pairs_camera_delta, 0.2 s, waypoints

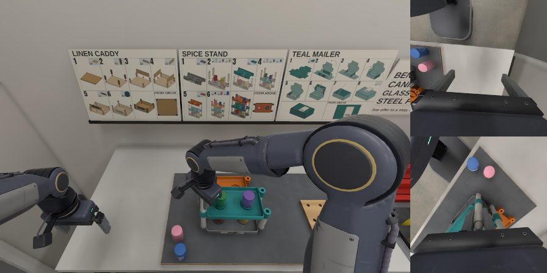R -6 219 630, 0 76 65, -71 -47 53, 19. L -347 270 557, 0 75 66, -100 0 0, 110. Base. Head 0 41. Camera 788, 0 -75 -66

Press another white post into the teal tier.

R: position x=+0 y=-23 z=-20 rotation rx=+0.4 ry=+0.1 rz=-0.1 grip=+14 | L: position x=+1 y=+0 z=+0 rotation rx=+0.0 ry=+0.0 rz=+0.0 | head pan=-0.2 tilt=+0.1
